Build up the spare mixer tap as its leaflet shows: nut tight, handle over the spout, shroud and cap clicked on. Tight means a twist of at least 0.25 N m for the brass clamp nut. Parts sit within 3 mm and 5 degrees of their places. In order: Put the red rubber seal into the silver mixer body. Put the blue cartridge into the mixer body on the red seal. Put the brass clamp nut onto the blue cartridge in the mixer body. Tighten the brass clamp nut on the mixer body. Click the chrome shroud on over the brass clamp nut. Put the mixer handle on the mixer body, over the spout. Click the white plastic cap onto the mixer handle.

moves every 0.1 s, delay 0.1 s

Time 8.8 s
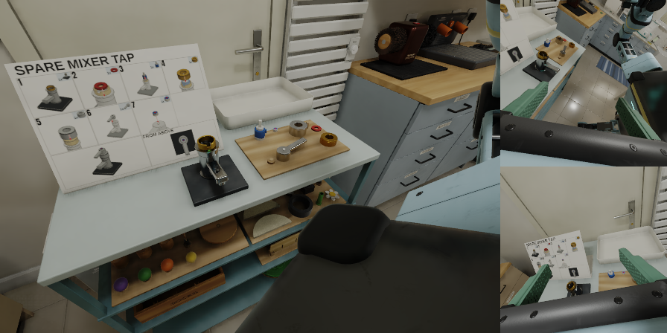C541 R532497355438535570578514561110e607540330 L442518277575545548562476425110e395555206 E452541

hold
R500497500 L500497500
R501489499e501490499 L501489499e498485495
R502481499e502481498 L501480499e498474492
R502476499e503477497 L500476499501500501500e499470492
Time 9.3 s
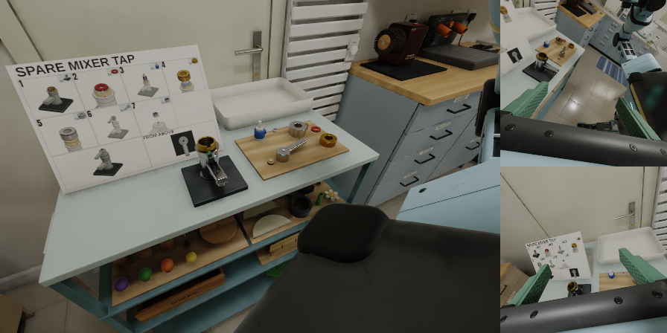C541 R531496356438535570578514561110e607539330 L442516278575545548562476425110e394552205 E452541

R500479500500500500500e503477497 L500479500e500474494
R499483501e501483499 L499484501e501479494
R498493502e499491501 L499493501499500499500e500488495
L499499501
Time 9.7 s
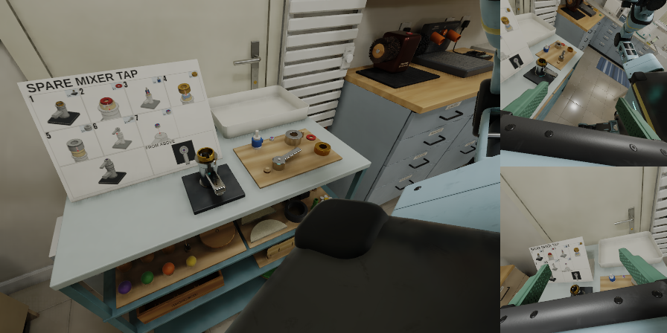C541 R530497357438535571578514561110e607540331 L440517279575545548562477425110e392553204 E452541

L499502501
hold
hold
hold
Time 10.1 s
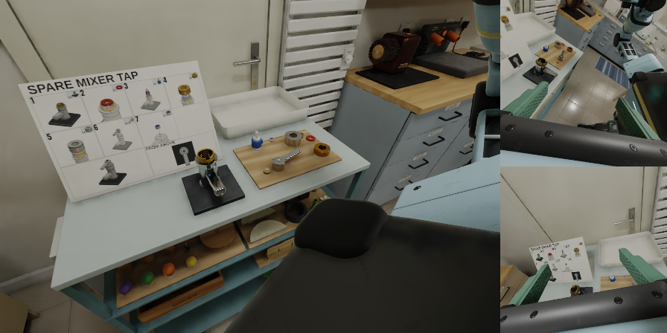C541 R529497357438535570578514561110e606540331 L440518280575545548562476425110e392552204 E452541

B500499500
B500497499
B500494497
B499492496
B499489496
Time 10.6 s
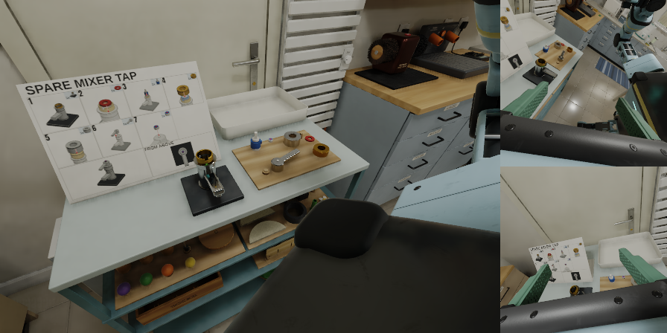C541 R529497357438535570578514561110e607540331 L440518280575545548562476425110e393552204 E452541

B499487495
B499484494
B499482492
B499480491
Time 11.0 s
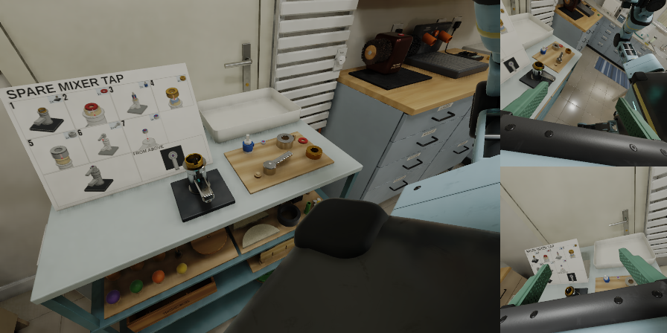C541 R529497357438535570578514561110e606540331 L440518280575545548562476425110e393552204 E452541

B499478490
R500500500 B499475490
B499473489
B498472489
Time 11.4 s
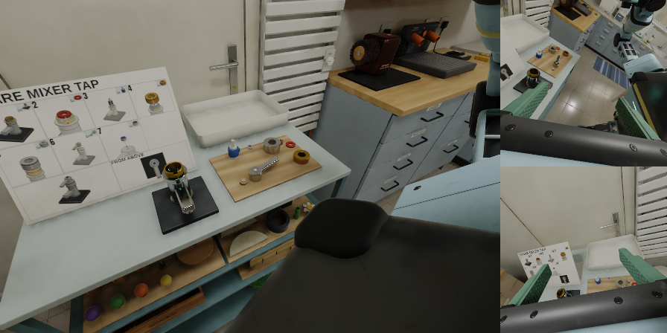C541 R529497357438535570578514561110e608540332 L440518280575545548562476425110e393552206 E452541

B498470488
B498468487
B498467486
B498465485
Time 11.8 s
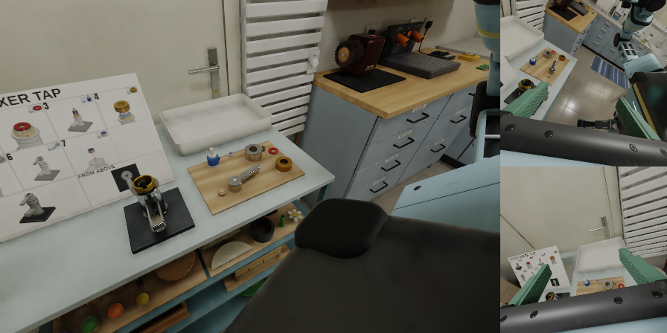C541 R529497357438535570578514561110e606540331 L440518280575545548562476425110e392552204 E452541

B498463485
B498463485
B497462484
B497461483
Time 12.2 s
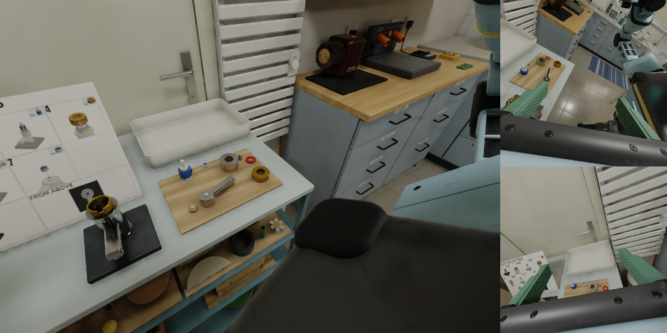C541 R529497357438535570578514561110e606540331 L440518280575545548562476425110e392552204 E452541

B497460484
B498460484
B498459483
B497460483
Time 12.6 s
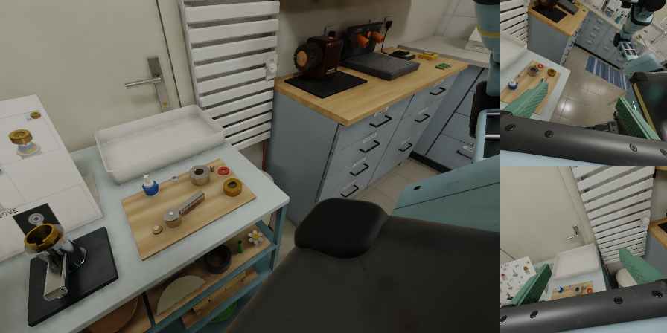C541 R529497357438535570578514561110e606540331 L440518280575545548562476425110e392552204 E452541

B497460483
B497460483
B498460483
B498461484
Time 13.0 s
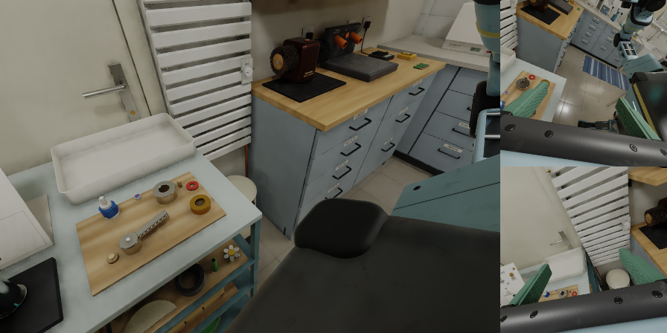C541 R529497357438535570578514561110e608540332 L440518280575545548562476425110e394552206 E452541

B498461484
B497462485
B497463485
B498464485
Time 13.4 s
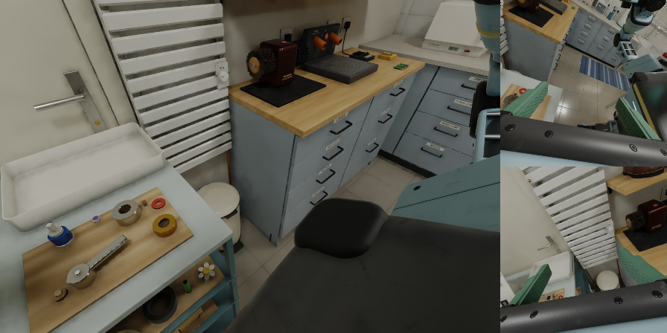C541 R529497357438535570578514561110e606540331 L440518280575545548562476425110e392552204 E452541

B498466485
B498467486
B498469487
B498471488
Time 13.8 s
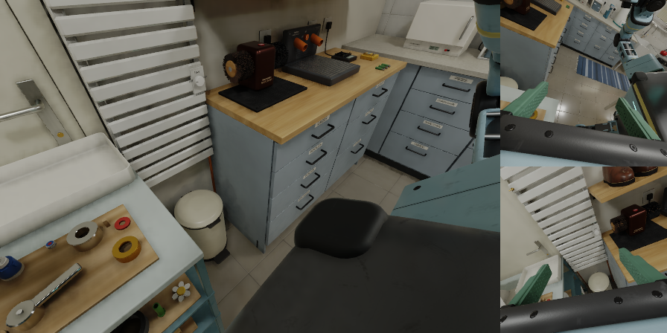C541 R529497357438535570578514561110e606540331 L440518280575545548562476425110e392552204 E452541

B499472489
B499474490
B499476490
B498478491
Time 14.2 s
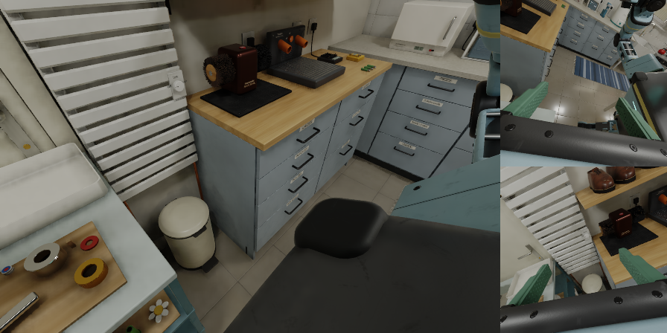C541 R529497357438535570578514561110e608540331 L440518280575545548562476425110e393552205 E452541

B499481492
B499483493
B499485494
B499488495
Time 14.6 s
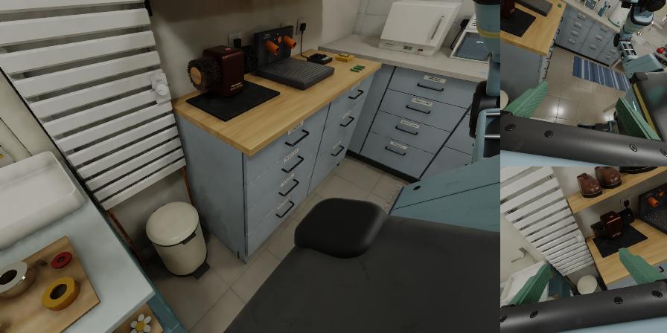C541 R529497357438535570578514561110e607540331 L440518280575545548562476425110e393552204 E452541

B500491496
B500493497
B500495498
hold
